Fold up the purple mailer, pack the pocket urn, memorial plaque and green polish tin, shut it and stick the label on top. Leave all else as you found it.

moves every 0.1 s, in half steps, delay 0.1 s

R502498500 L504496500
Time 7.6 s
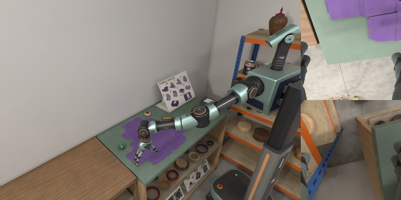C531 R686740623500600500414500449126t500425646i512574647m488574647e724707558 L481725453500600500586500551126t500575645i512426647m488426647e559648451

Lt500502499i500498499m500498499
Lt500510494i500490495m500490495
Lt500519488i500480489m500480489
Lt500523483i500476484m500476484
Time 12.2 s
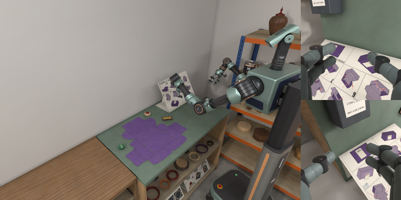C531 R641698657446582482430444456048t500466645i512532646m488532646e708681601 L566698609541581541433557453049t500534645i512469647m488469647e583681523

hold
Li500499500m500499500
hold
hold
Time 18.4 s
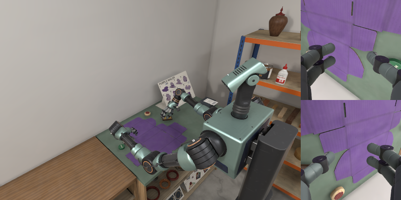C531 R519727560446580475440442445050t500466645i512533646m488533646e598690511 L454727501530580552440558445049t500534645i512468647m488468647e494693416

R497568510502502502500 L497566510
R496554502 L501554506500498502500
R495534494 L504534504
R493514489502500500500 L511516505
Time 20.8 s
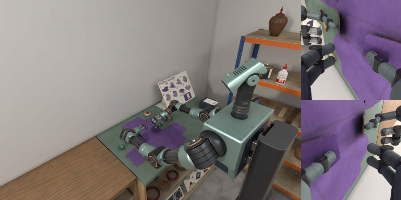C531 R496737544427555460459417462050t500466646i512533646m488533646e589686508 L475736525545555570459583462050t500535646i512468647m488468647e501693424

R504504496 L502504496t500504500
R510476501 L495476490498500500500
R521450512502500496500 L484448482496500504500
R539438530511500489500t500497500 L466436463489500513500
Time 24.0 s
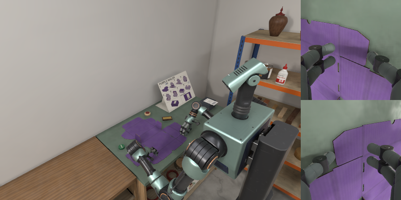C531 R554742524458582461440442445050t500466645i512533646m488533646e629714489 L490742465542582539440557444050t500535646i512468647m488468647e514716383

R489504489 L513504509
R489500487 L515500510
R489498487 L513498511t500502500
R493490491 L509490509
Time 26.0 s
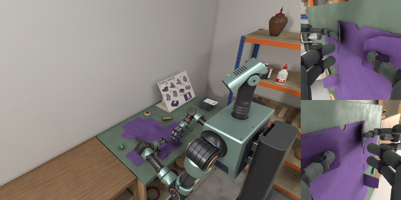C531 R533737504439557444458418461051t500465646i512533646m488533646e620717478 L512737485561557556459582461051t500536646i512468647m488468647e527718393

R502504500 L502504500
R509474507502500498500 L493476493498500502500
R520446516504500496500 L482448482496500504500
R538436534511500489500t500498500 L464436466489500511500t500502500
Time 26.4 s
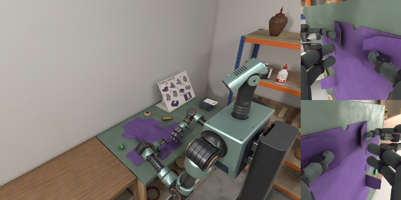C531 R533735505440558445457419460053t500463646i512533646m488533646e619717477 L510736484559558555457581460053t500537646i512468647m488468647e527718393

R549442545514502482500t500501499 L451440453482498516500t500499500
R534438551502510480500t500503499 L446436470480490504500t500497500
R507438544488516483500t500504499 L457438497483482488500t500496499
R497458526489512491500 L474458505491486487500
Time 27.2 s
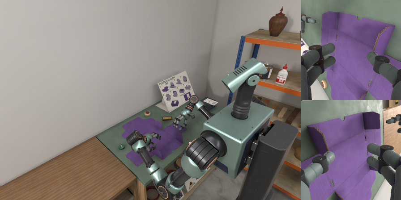C531 R540719517445567450441426466050t500466645i512533646m488533646e621712492 L498719478555567551461574445049t500534645i512468647m488468647e512714393

R513506545508496497500 L453508491497504506500
R524514594513492495500 L404516482494506515500
R529518616517492494500 L383516480494508517500
R528522612517492494500 L387520480496508517500
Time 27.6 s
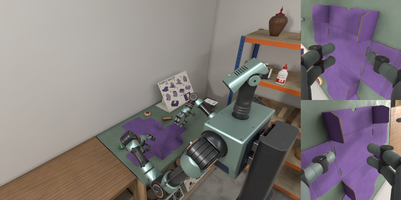C531 R544722530449571452441430459050t500466645i512533646m488533646e621708499 L485722476551572547454569444049t500534645i512468647m488468647e505711392

R529532603515494494500 L395532479496508517500
R528546593515494494500 L403548480496506517500
R525568582513494495500 L418568483496506515500
R519580566511496495500 L434578487495504513500
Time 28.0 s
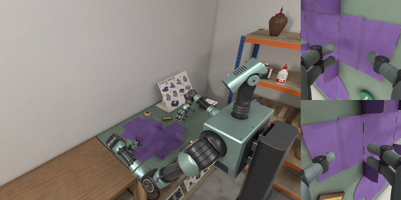C531 R550730553454578457441438449050t500466645i512533646m488533646e619699511 L462731472546578542444562445049t500534645i512468647m488468647e493702394

R510566537 L463564494
R499538506 L494538501
R493516489504500500500 L513516507500500502500
R490502485 L517504508
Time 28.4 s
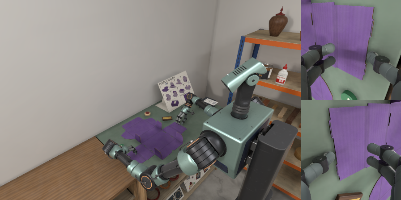C531 R551743560457580460441441446049t500467645i512533646m488533646e616695514 L455743472544581540441559445049t500533645i512468647m488468647e491700397

R488500485 L515500510t500501501
R491500489 L511498509
R495494494496500502500 L507492505504500496500
R498486496493500507500 L504488504507500493500
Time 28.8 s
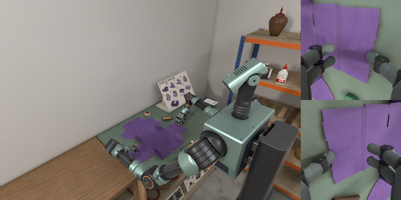C531 R549742557457581460441442445050t500466645i512533646m488533646e615697512 L457742473543581540440558445050t500535645i512468647m488468647e493701398

R500480498493500509500t500500501 L504482502507500491500
R500476496495500509500 L504476502507500491500
R497470492493500507500t500503500 L506468501507500493500t500497500
R495466490493500507500t500505499 L508464503507500493500t500496500
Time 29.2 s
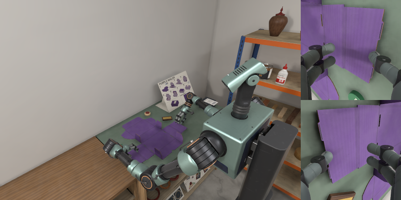C531 R549739557453577457443436448054t500462646i512533646m488533646e616696513 L457739474547577543444564448053t500538646i512468647m488468647e491700397

R491464487491500509500t500507499 L513462509509500491500t500494500
R486464483489500511500t500508499 L518462514511500489500t500493499
R482468480489500513500t500510499 L522468518513500487500t500491499
R477472476489500513500t500511499 L526472521513500487500t500490499
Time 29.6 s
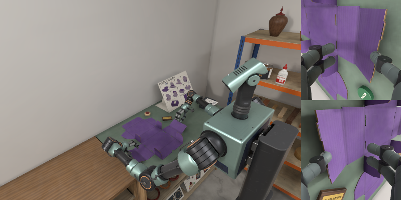C531 R547731556449572453447431451055t500461646i512533646m488533646e617695514 L459731475551572547447569451055t500540646i512468647m488468647e490699396

R473480473487500513500t500511499 L531478525513500487500t500488499
R471484473487498511500t500509500 L531484527511502487500t500489499
R484472484 L520472516
R498454496t500498501 L506454503t500501501
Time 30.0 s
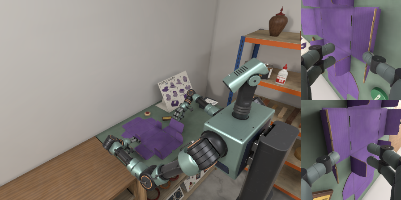C531 R543725552445565449452424456043t500473644i512533646m488533646e616695514 L463726479556566551451575456042t500527644i512468647m488468647e490699397

R504460502t500495501 L500460496t500505501
R506480497t500494500 L501480494t500506501
hold
Rt500497500 L502498498t500503500
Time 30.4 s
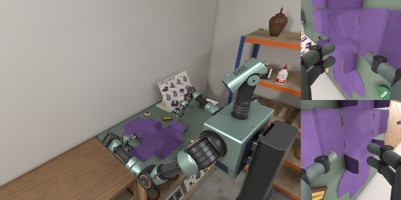C531 R543720552444565448453424456048t500468645i512533646m488533646e617695515 L463720479556565552452576456047t500532645i512468647m488468647e489698397

hold
hold
R500498500 L502498500
R500498500
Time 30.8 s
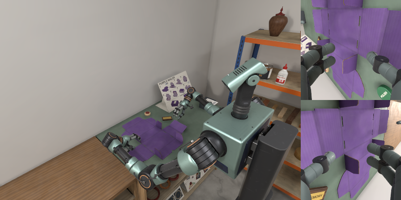C531 R543720552444564448453423456050t500466645i512533646m488533646e617695515 L463720479556564552453577456049t500534645i512468647m488468647e489698397

hold
hold
R470496469484520486500t500496500i500503500m500503500 L500504498488486485500t500509500i500491500m500491500
R437492438467540469500 L500508498476474468500t500517500i500483500m500483500
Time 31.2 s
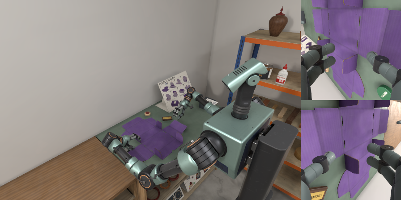C531 R542720552444564448451424458050t500466645i512533646m488533646e616694515 L463720479557564552454577455049t500534645i512467647m488467647e489698397

R421490424460546464500 L508508495472470463500t500523500i500476500m500476500
R421490424460546462500 L522508496470468463500t500521500i500479500m500479500
R424500426460546462500 L538506496470468463500t500514500
R426514428460546462500 L550502499472468463500
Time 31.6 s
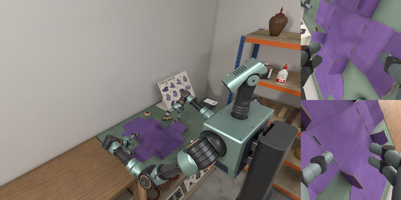C531 R525718536444565448424435501056t500463645i512536646m488536646e607699506 L466722479561559552488572432098t500558646i512443647m488443647e490699397

R428534427460546464500 L564500501472470463500
R428550429460546464500 L575500502472470463500
R426560428460546464500 L581500501470468461500
R430564433462544466500 L581500501472470461500
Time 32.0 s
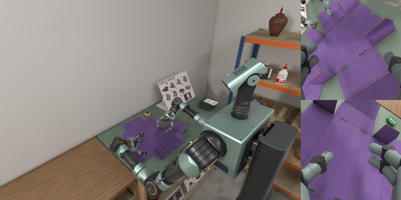C531 R509727521444564448418464545056t500463645i512536646m488536646e596702495 L480722479565553555524554419105t500562646i512440647m488440647e497706393

R450580449473532475500 L581508501472470463500
R470592467482522484500 L581522501472470463500
R491566487493510493500 L569542503476474468500
R500532498 L553560502481480476500
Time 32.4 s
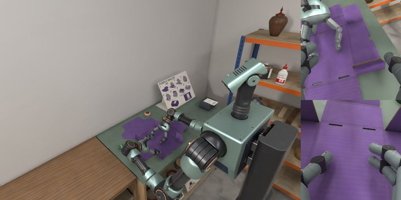C531 R499745511444564448426489566056t500463645i512536646m488536646e590702487 L497726479566547559553527420106t500562646i512440647m488440647e509713387

R502516502 L530578501488488485500
R504522500 L510584499
Rt500500501 L500554500
R502522502 L498520502
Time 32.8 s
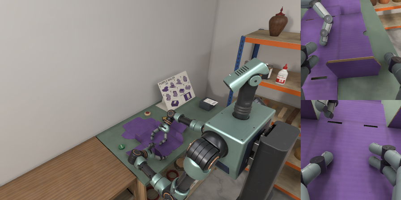C531 R498746511444564447426489566056t500463645i512536646m488536646e589701488 L503742479566545560561515422106t500562646i512440647m488440647e517717386

Rm500501501
Rm500501501
Rt500501501 L498498500
Rm500502501
L496498500
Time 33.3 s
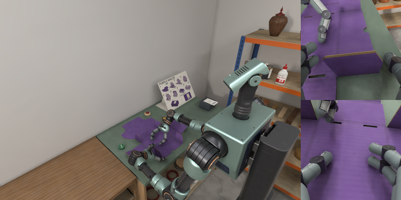C531 R498746511444564447426489566057t500462645i512536646m488535646e588700489 L502743480565545560561516422106t500562646i512440647m488440647e518717386

Rt500502501m500503501 L494500503
L496500502
hold
Rm500503501
hold
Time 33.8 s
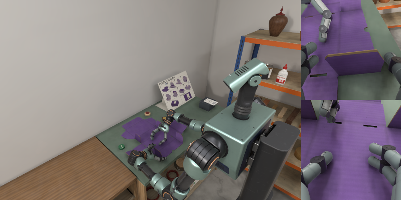C531 R498746511444564447425489566056t500462646i512536646m488536646e589700489 L502743480565546560561516422106t500562646i512440647m488440647e517717386

Rm500504501 L496500504
L489498511502500500500
Rt500502501 L485492514502500496500
L487484511499498492500
L487478511501496488500
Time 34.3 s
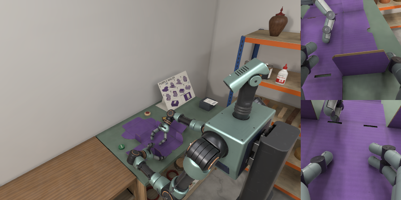C531 R498746511444564447425489566056t500462646i512536646m488536647e589701489 L500742481566544561561516422106t500562646i512440647m488440647e516716388

Rm500504501 L485472514505496487500t500499500
L482470516509498487500
Rm500504501 L476466523511500489500
Rt500499500 L475468527513502491500
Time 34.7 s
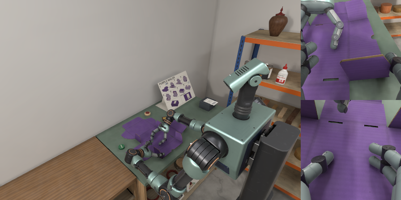C531 R498746511444564447426489566055t500465646i512536646m488538647e588700489 L498736484568537564564513424107t500563645i512440647m488440647e512715390

Rt500498500 L473470531515502492500t500497501
Rt500497500 L469472533517502494500t500495501
Rm500499500 L468478536515502494500
Rt500496500 L464486538516502496500t500493502
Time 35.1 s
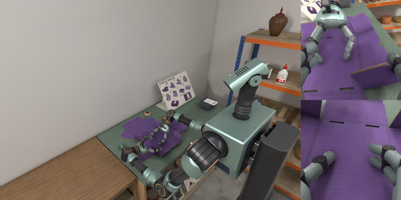C531 R498746511443564448426488566055t500466645i512536646m488539647e589701488 L492729489571525566564517425109t500566645i512440647m488440647e507711396

Rt500495501 L464494540516502500500t500493502
Rt500495501m500498500 L464502542517502504500t500492502
Rt500494501 L464512540517502506500t500493501
Rm500497500 L466514540507494507500
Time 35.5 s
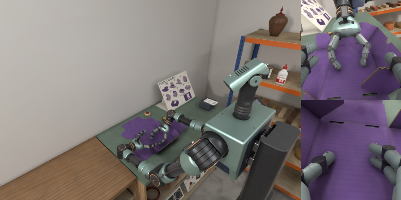C531 R498746511443564448426488566055t500465645i512536646m488539647e589701488 L485725497573516567563523426105t500562646i512440647m488440647e500704406

Rt500494501 L472508539485480508500
Rt500494501 L476498539470470505500t500501500
Rm500498500 L478492541466466504500t500502500
Rt500494502 L484490534474472503500t500504500
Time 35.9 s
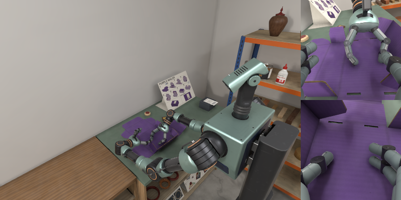C531 R498746512443564448426488566056t500463645i512536646m488537646e589701488 L478726506564525573571519432100t500557646i512440647m488440647e499701410

L492496517488486501500t500504499
hold
hold
hold
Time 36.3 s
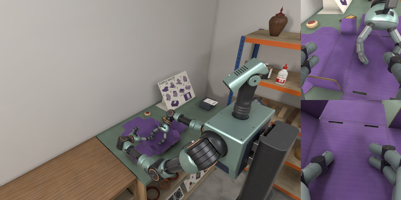C531 R498746512443563447426489566056t500463645i512536646m488537646e588701488 L476725511554534577578512439104t500561646i512440647m488440647e501702410

Rt500493501 L500498500
Rm500497500
L502498500
hold
Rt500493501 L502500500
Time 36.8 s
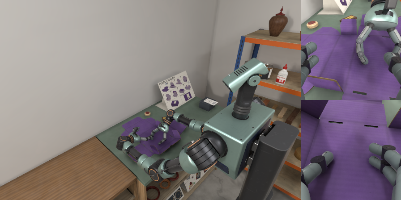C531 R498746512444564447426489566056t500463645i512536646m488537646e588700489 L476725510554534577578513439105t500562645i512440647m488440647e501702410

hold
Rt500492501
L499502506496498500500
L483516530485486496500
L468532556475476489500
R510522495502500500500 L469546564470472487500
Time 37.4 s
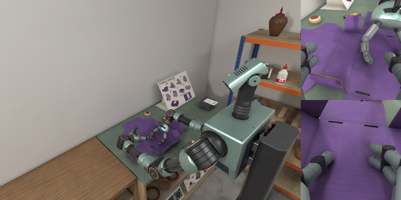C531 R498746512444564447426489566056t500463645i512536646m488537647e588700489 L473728515550538578583506444105t500562645i512440647m488440647e501701412

L476554557468474487500
L493554531477484490500
Rt500491501 L505544506485492496500
L513528491494496497500
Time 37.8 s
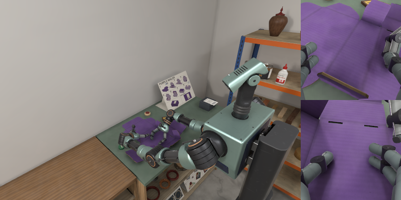C531 R498746512443563447426489566056t500463645i512536646m488537647e589701488 L469739524542549576590489457105t500562645i512440647m488440647e498691423

Rm500497500 L514508484
L512494485504502502500t500501500
Ri500503500 L510486485509506505500t500503500
R508522495i500504501m500496501 L510478485510510501500t500504500
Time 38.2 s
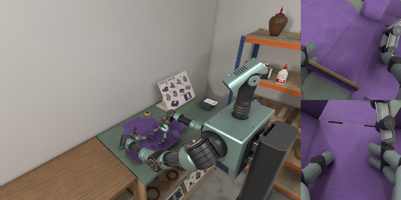C531 R498746512443563447426489566055t500463645i512534646m488537647e589701488 L471741521542549577590490457103t500559646i512440647m488438647e500695421

L510472483512512497500
Rt500491501i500501500 L510472479515512494500t500501500
Rt500491501 L511472475517510492500
Rm500498500 L513472472517510488500t500499500m500505501
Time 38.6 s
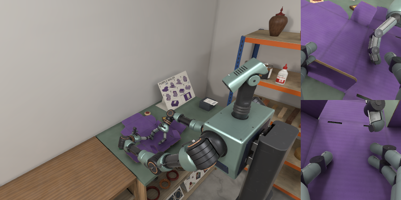C531 R498746512443563448426488567057t500462645i512537647m488535647e589701488 L473735518550540577586492449109t500563646i512440647m488435646e500697418

L515474470517512486500m500507501
Rt500494501m500501500 L517480470515510488500m500508502
Ri500499500 L517484470513510489500m500509502
R508524499t500503500i500497500m500500499 L519488470511510487500m500510502
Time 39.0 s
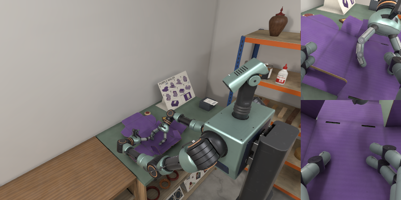C531 R498746511443563447426489566059t500458646i512537646m488532647e589701488 L477729512558526577581492441108t500562646i512440647m488434645e499699413

Rt500508499i500494499m500498499 L519490468506508485500m500511502
Rt500509499 L514496476503506488500m500512503
Lm500513503
Rt500506500i500499500m500498500 L504508498m500514503
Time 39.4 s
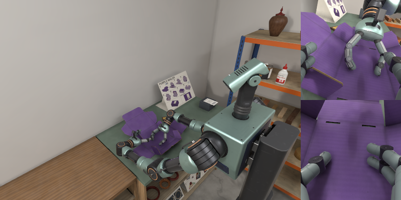C531 R498746511444563447426489566056t500460645i512532646m488534646e589701488 L479726507564517575576490436108t500562646i512440647m488435645e499701410

Rt500504500i500501500m500499500
Rt500503500i500503500 Lm500514502
Ri500503501m500500501
Rt500502501i500503501m500501501 L504510498496498496500m500513502
